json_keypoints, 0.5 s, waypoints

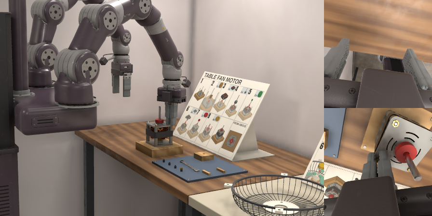R 473 -32 110, 0 0 -100, -53 85 0, 7. L 422 290 173, 0 0 -100, 0 -100 0, 94. Base. Camera -441 -1586 493, 48 86 -18, 87 -49 2
{"right": {"points": [473.1, -31.9, 229.6, 480.3, -43.9, 109.6, 465.9, -21.1, 109.5]}, "left": {"points": [421.5, 290.1, 293.2, 421.9, 232.9, 173.3, 421.9, 346.9, 173.2]}, "base": [0.0, 0.0, 0.000]}

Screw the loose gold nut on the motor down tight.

{"right": {"points": [473.4, -30.6, 230.2, 492.5, -39.8, 110.3, 454.7, -21.4, 110.2]}, "left": {"points": [421.6, 290.5, 293.1, 422.1, 233.3, 173.2, 422.0, 347.3, 173.0]}}
